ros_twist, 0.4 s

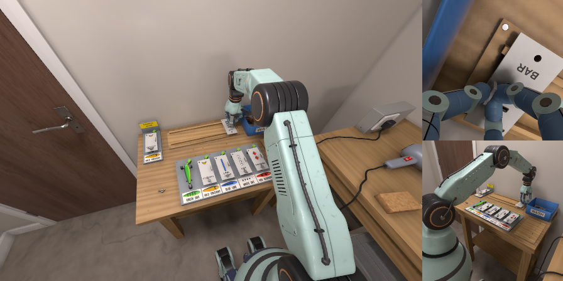R 623 -95 25, 0 0 -100, 0 100 0, 2, tips 0 -11 146, 7 5 145, -6 5 146. Base. Head -16 50. Camera 49 189 621, 62 -18 -77, -28 -96 0

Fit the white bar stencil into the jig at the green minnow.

twist: {linear: {x: 0.000, y: 0.000, z: 0.017}, angular: {x: 0.00, y: 0.00, z: 0.00}}
gripper: {position: 0.000}
thumb: {thumb_x: 0.000, thumb_y: 0.004, thumb_z: -0.002}
index: {index_x: -0.003, index_y: -0.003, index_z: -0.002}
middle: {middle_x: 0.004, middle_y: -0.002, middle_z: -0.004}
cmd_vel: {linear: {x: 0.000, y: 0.000}, angular: {z: 0.000}}
head: {pan: 0.00, tilt: 0.00}
